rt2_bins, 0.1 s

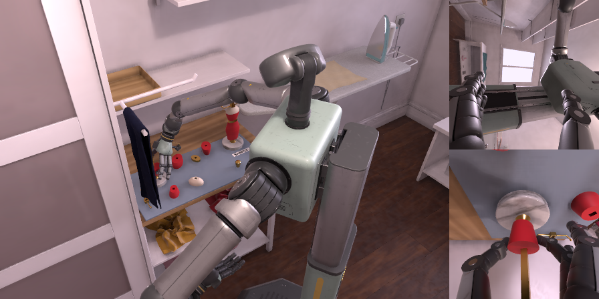R 722 -133 822, 20 52 -83, -93 36 0, 39, tips 0 -30 144, 23 77 145, 0 27 146, -23 78 145. L 195 140 865, -32 -90 30, 19 25 95, 126, tips 0 76 145, 23 -74 147, 0 -74 147, -23 -74 147. Base. Camera -186 874 2004, 37 -68 -63, -89 -46 -2

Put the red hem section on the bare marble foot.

0 128 128 128 128 128 128 205 128 128 128 128 128 128 128 128 128 128 128 128 128 128 128 128 128 128 0 128 128 128 128 128 128 128 128 128 128 128 128 128 128 128
